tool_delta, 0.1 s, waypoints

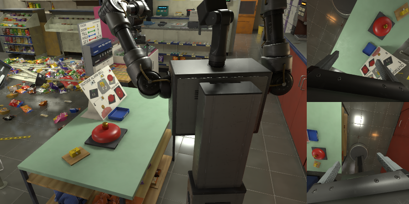R 305 230 1230, 0 100 0, 100 0 3, 110. L -106 371 1298, 0 100 0, -100 0 -3, 110. Base. Camera 1623, -1 47 88, 100 2 0

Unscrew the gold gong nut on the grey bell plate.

R499502500500500500500 L500499500500500500500 B513500511
